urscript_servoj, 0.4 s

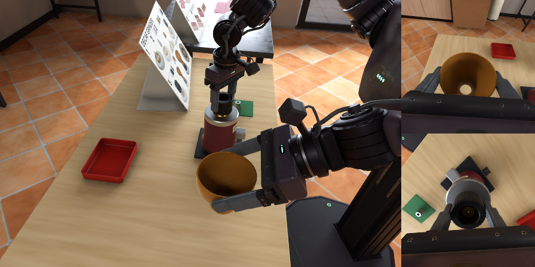R joints 131 20 -132 94 -62 36 -149, 524 -129 173, 0 0 -100, 80 60 0, 59. L joints 121 70 -108 118 -46 -14 -62, 604 230 284, 79 -25 -56, -29 -96 0, 94. Torso joints 661. Base. Camera 693 513 641, -12 -74 -67, -99 15 2
servoj([2.2864, 0.3490, -2.3062, 1.6329, -1.0760, 0.6370, -2.5945]) # right
rq_move(119) # right
servoj([2.1201, 1.2297, -1.8920, 2.0523, -0.8050, -0.2415, -1.0850]) # left
rq_move(36) # left
set_torso([0.661])
set_base([0.000, 0.000, 0.0000])

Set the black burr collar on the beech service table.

servoj([2.3055, 0.3443, -2.3189, 1.6363, -1.0680, 0.6530, -2.6878]) # right
rq_move(142) # right
servoj([2.1195, 1.2305, -1.8924, 2.0512, -0.8035, -0.2407, -1.0866]) # left
rq_move(50) # left
set_base([0.000, 0.000, 0.0001])
